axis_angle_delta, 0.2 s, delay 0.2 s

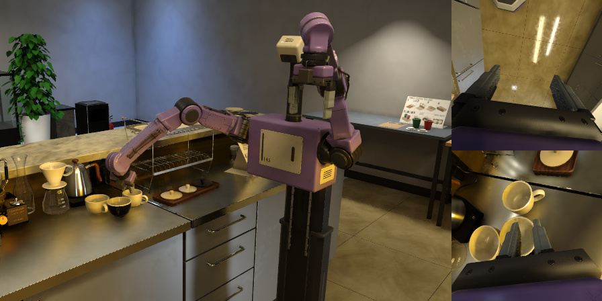R 469 -536 129, -50 -43 -75, -50 85 -15, 25. L 483 329 581, 0 0 -100, 0 100 0, 94. Base. Camera 1493 930 773, -72 -64 -26, -67 74 3

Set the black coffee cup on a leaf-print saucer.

right position: -0.5 -0.3 -3.5; rotation: 0.06 -0.93 0.36 0.3
left position: 0.0 0.0 0.0
base: 0.0 0.0 0.0
